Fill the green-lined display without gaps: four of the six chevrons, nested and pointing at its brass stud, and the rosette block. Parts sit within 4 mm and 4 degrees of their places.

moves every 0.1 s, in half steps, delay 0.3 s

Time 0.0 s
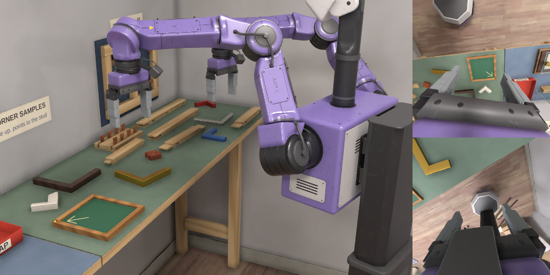C522 R515626660500600500567500574094e598574669 L454614564500600500433500426094e537563572

hold
B504500497
B516500490
B531499479
L493504511 B544499470
R491508515 B553498465
B558498462
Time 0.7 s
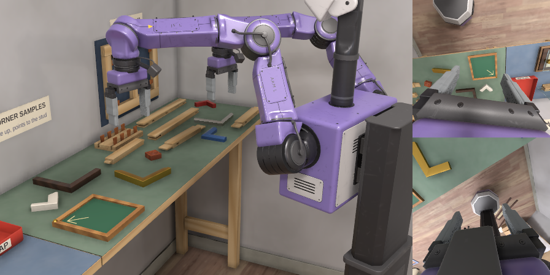C522 R514625663499600501568500573094e597574670 L451613568500600500432500427094e535563575

R502500503 B557498462
B552498467
B543499472
B530499481
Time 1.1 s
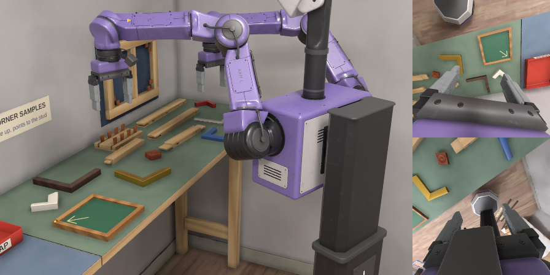C522 R506626691500600500576500565094e592574686 L433614604500600500424500435094e520563597

B515500490
R503496489 L503496489
hold
hold
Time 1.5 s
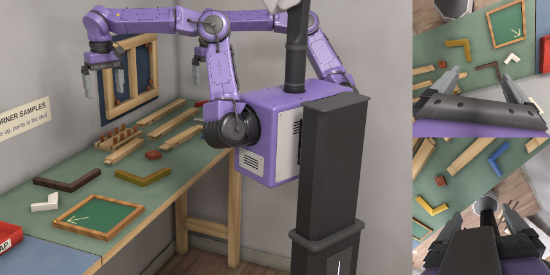C522 R503627710500600499581500559094e588574700 L424615629500600499419500441094e509563618

R499500501
hold
hold
hold
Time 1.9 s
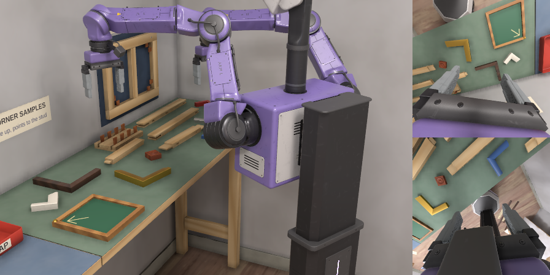C522 R504626708500600500580500559094e587574701 L425614626500600500419500441094e508563618

hold
hold
L499504501499498499500
L496514501497492497500e490500498
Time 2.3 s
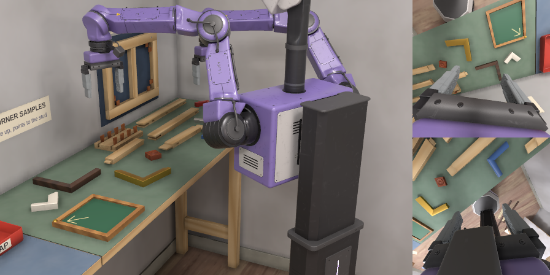C522 R504626709500600500581500559094e587574701 L424614627500600500419500441094e508563619

L493526498495484494500e482500495
L492540494490474492500e472500490
L490552492486466488500e461500487
L488564492484458488500e453502484
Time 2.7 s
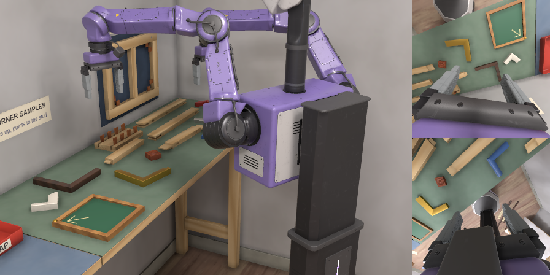C522 R504626709500600500581500559094e587574700 L424615627501600499421500439094e507563619

L486576497479452489500e441504480
L486584497476446492500e436508477
L486590499475442493500e429510473
L486594502473438497500e424516469
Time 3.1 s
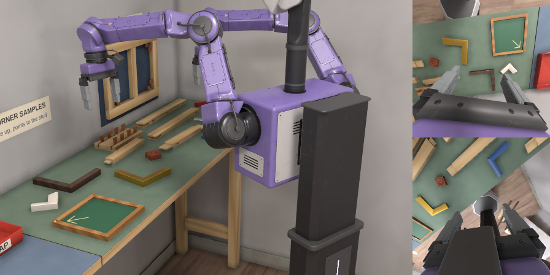C522 R504626709500600500581500559094e587574700 L422624626508599492435499424094e501564617

L484596506473436503500e420520465
L484596512474434507500e418526461
L484594518477434513500e418530458
L483588526481432517500e421534455
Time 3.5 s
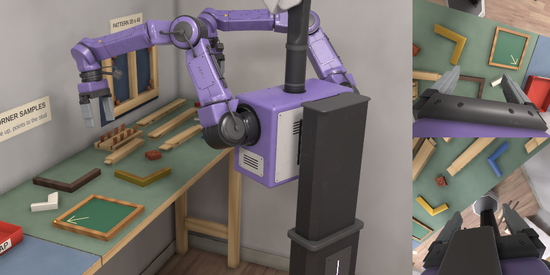C522 R504626709500600500581500559094e587574700 L420639626517597481464488408094e490565612

L480582532488430522500e424538453
L480574537493430525500e427540450
L477566540497428527500e432544449
L475558544501428528500e437546449
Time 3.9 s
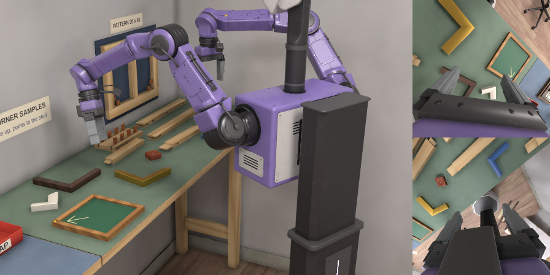C522 R504626709500600500581500559094e587574700 L417655629519595475502474403094e476570606

L471548545506430527500e443548449
L471536545510432526500e451546450
L470526541514434525500e458544451
L470520538516438521500e465540456
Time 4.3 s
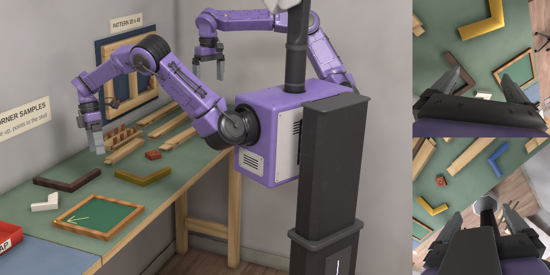C522 R504626709500600500581500559094e587574701 L413666636513597479544476414094e464577598

L470512533516442518500e472538460
L473508527515450513500e478532466
L476504522514458512500e482528471
L481502515511468509500e487520477
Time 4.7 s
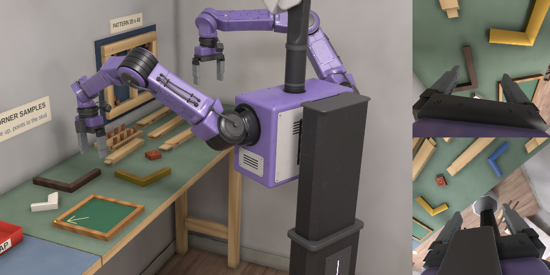C522 R504626709500600500581500559094e587574701 L408671643506599490576489435094e457585590

L488500511508478506500e491514484
L494500505
hold
hold
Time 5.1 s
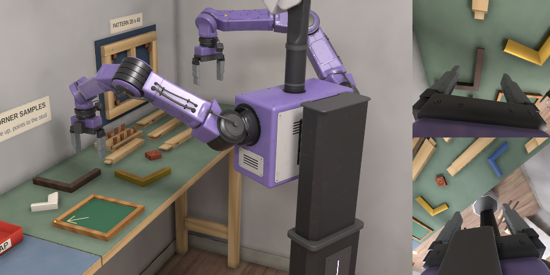C522 R504626709500600500581500559094e587574701 L404672646501600498589499455094e453590585

hold
R520500507500506500500 L494504487500500500460
R541500512500514500500 L487510471500500500460
R573500523500526500500 L478524452500500500470
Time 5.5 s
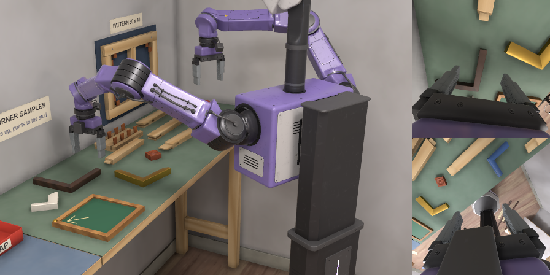C522 R504626709500600500581500559094e587574701 L403672647500600500591500458094e453591584

R598498530500536500500 L473534441
R617500537500544500500 L476546444
R627500539500546500500e620490510 L482550457e488528475
R630500539499548499500e623494504 L490546477
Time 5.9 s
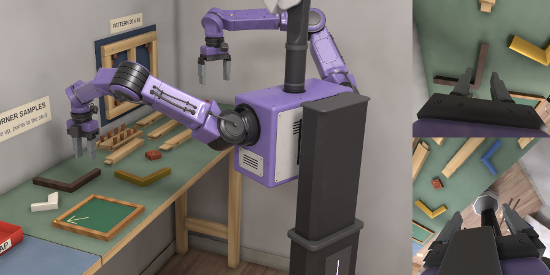C522 R511626711500600500586500551094e593573702 L401674642500600500591500458044e452592582

R633500539499548499500e622504500 L496538490
R633500539499548499500e623524513 L499522499
R633500539499548499500e623550526 L500510500
R633500539499548499500e622570533
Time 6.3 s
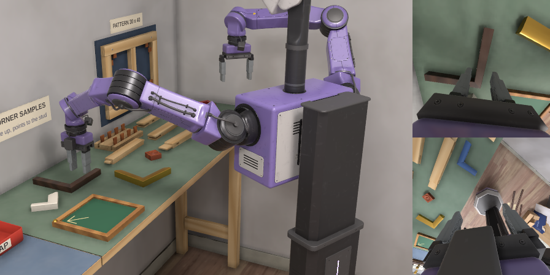C522 R532626718499600500596501527094e613571705 L398682635500600500591500458044e451596578

R633500542500548497500e617584531
R633500542500548497500e611592524
R630500541500548497500e601598516
R627500539500548497500e592600509
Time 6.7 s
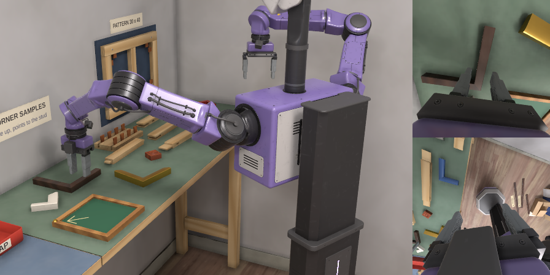C522 R554626724499600500600501500094e634578708 L398684635500600500591500458044e450597578

R621502538499546499500e579596501
R608502532499540499500e565582495
R589502527499534499500e547564492
R564500520500524497500e531544493
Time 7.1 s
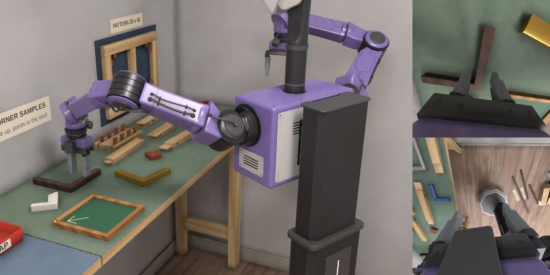C522 R575626731499600500596501473094e652594712 L398684635500600500591500458044e450597578

R543500512500518497500
R524500508
R511500503
hold
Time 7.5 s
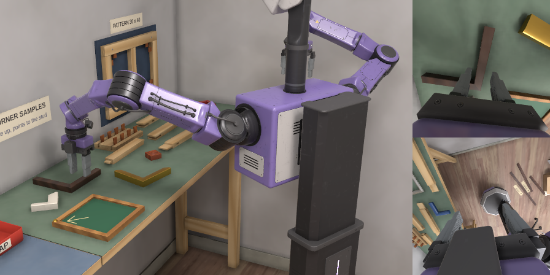C522 R589627736499600500590501456094e661606711 L398684635500600500591500458044e450597578

hold
hold
L499514499
L499528499
L499538499
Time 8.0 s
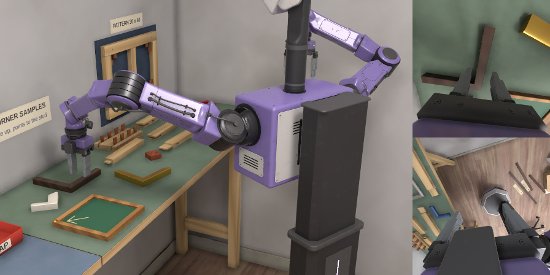C522 R592627737500600500588500453094e662608710 L398684635500600500591500458044e450597578

L499534499500500500492
L499526499
L500518500
L500510500
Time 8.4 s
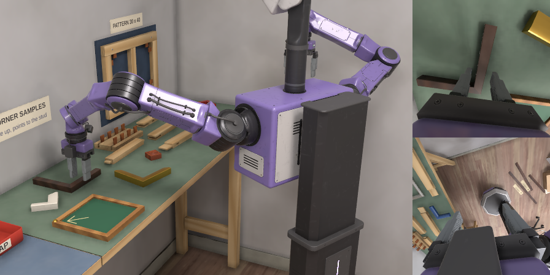C522 R592627737500600500588500453094e662608710 L397689635500600500591500458044e449598579

hold
hold
L500500500500500500464
hold
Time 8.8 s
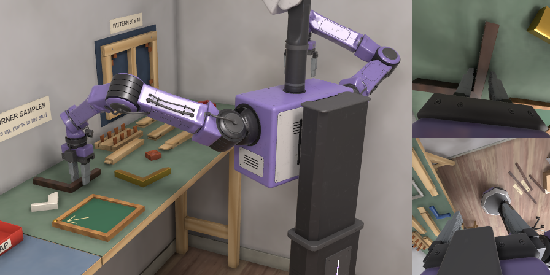C522 R592627737500600500588500453094e662608710 L397692634500600499591500458036e449600580

hold
hold
hold
hold
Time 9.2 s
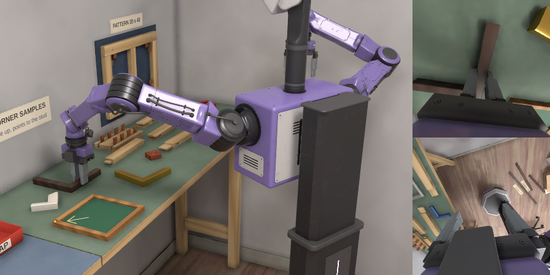C522 R591627737500600500588500453094e662608710 L397692635500600500591500458021e449600580

L500482500
L502462496500502500500e507490480
L505438476501516501500
L511424447500532500500
L518430416500552500500
L524448402499566499500e539486403
L526472406500566497500e553432463
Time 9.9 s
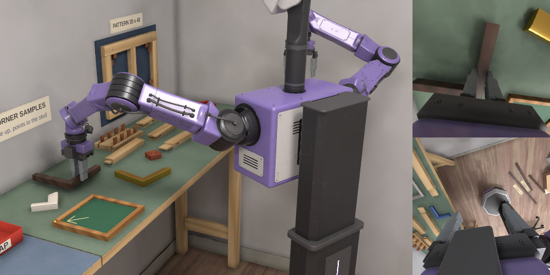C522 R591627737500600500588500453094e662608710 L397687634500600500590500456021e450598577

L521484416499556499500e561396517
L515488424497546500500e563390548
L514490420499548501500e561406552
L517492406499558501500e561418552
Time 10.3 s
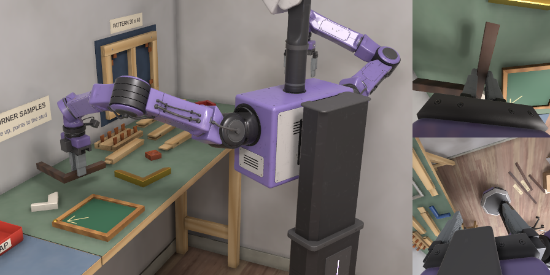C522 R591627736500600500588500453094e662608711 L401677619500600501570501429021e456595562

L519494388501568501500e559430549
L523496379500574500500e552444542
L524498378500578500500e542460532
L524502381499580501500e531472523
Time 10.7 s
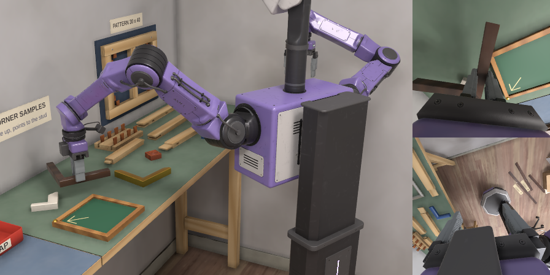C522 R592627737500600500588500453094e662608710 L404676606500600500546500411021e466578570

L524508384499578501500e523482514
L522512388499574501500e514490506
L522520399500566500500e503498500
L518532422500554500500e492506497
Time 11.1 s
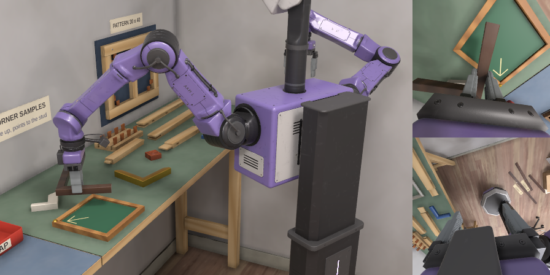C522 R592627737500600500588500453094e662608711 L408676586500600501504501400021e474570575

L514538447500538500500e483512496
L507538472e480514502
L503530489
hold
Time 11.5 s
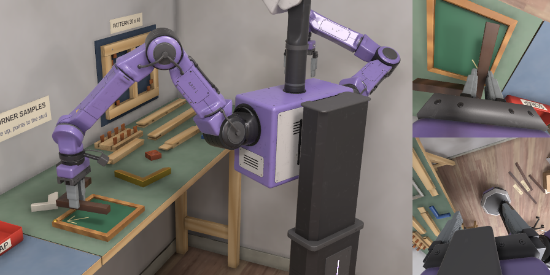C522 R592627736500600500588500453094e662608711 L412679569500600501466501406021e475569575

L501508499
hold
L500500500
hold
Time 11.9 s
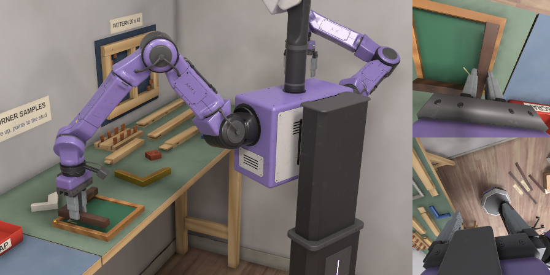C522 R591627737500600500588500453094e662608710 L413685565500600501458501409021e472571576

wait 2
L500506500
L500512500e490506512
L500518500e486508518
L497520500e485510519
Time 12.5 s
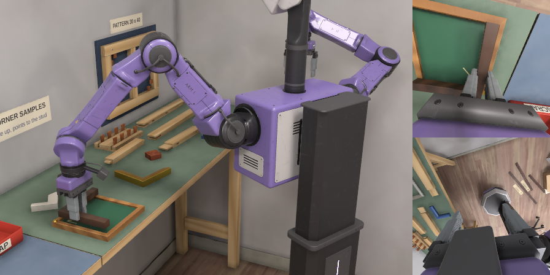C522 R591627737500600500588500453094e662608710 L413685565500600501458501409021e472571576

L500518500e487508515
L500514500
L501512499499500499500
hold
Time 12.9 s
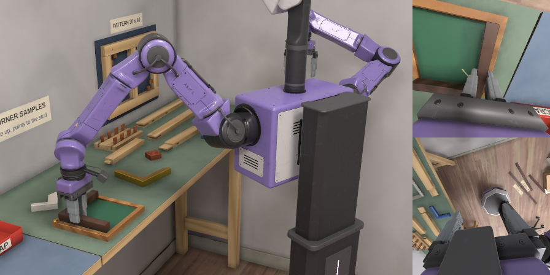C522 R591627737500600500588500453094e662608710 L412687565500600501458501409021e470572578

hold
hold
L503502500
L503494500e502498517
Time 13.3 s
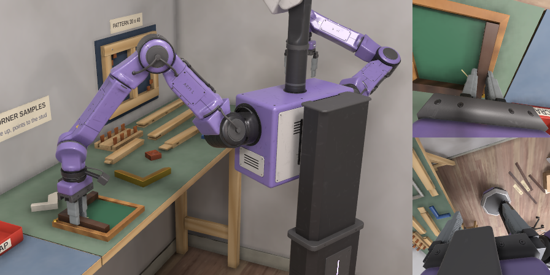C522 R592627737500600500588500453094e662608710 L412688565499600501458500409021e469573579

L504488499e505494523
L504482499e505494523
L503482500
hold
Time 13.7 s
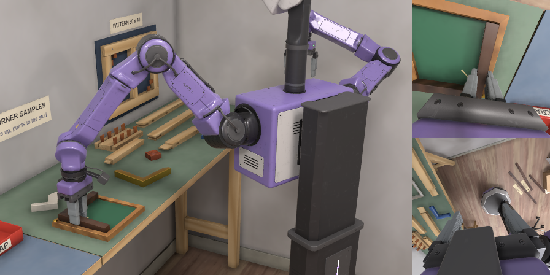C522 R591627736500600500588500453094e662608710 L413688565500600500458500409021e469573579

L500496500
hold
hold
hold
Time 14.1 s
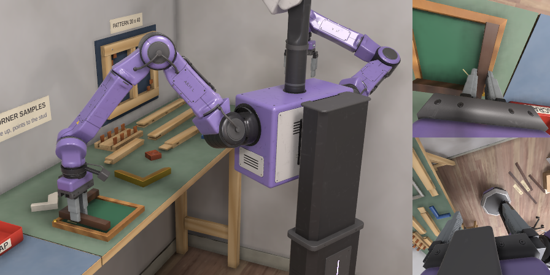C522 R592627737500600500588500453094e662608710 L413686565500600500458500409021e470572582

L500504500
L499508499e491506508
L497514500e488510514
L497516500e488510514
L499514501e491508508
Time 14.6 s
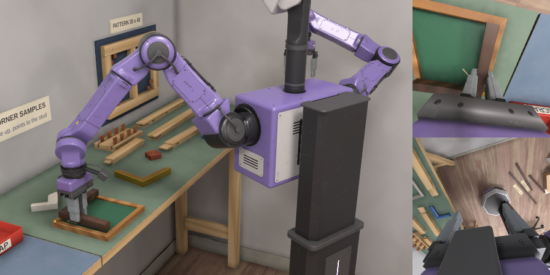C522 R592627737500600500588500453094e662608711 L413686565500600500458500409021e470572582

L501512499
hold
hold
hold
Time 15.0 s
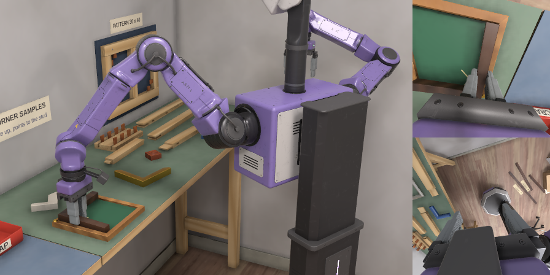C522 R591627737500600500588500453094e662608710 L412688565500600500458500409021e468573584

L501504499
L503502500
L504500499
L504502499
L504504499
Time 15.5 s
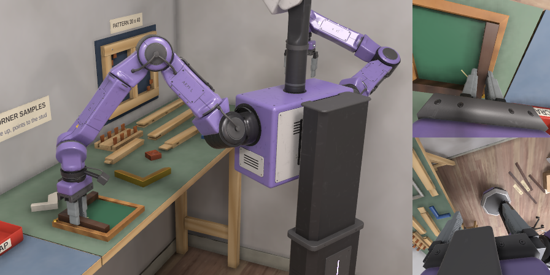C522 R592627737500600500588500453094e662608710 L412688565499600500458500409021e468573584

L501506499
hold
hold
hold
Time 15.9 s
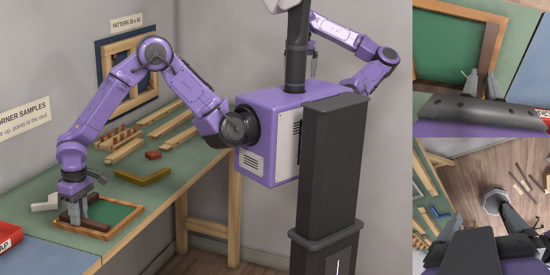C522 R592627737500600500588500453094e662608710 L413689565500600500458500409021e468573585

L500500500500500500500
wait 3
L500500500500500500510
L500500500500500500506
hold
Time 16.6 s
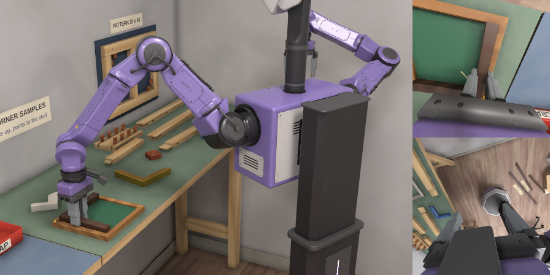C522 R591627737500600500588500453094e662608710 L413689565501600499458500409021e468574585

hold
hold
hold
L500484500501500501529e510492508
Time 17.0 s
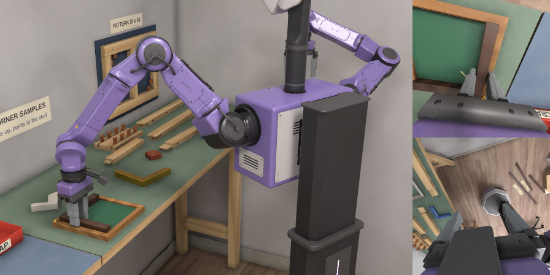C522 R591627737500600500588500453094e662608710 L413689565501600499458500409027e468574585

L503466506e520484522
L511444530501504501500e538470539
L523436561501506501500
L535442592500508500500
L543456612500510500500
L545474624500510500500
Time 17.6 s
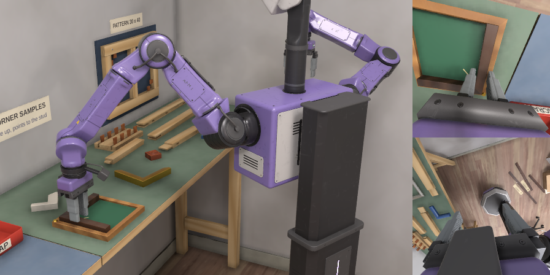C522 R591627736500600500588500453094e662608710 L413684566500600500457500410027e470571588

L546486628500510500500
L546494631501510499500
L548498632501510499500
L549500634501512499500
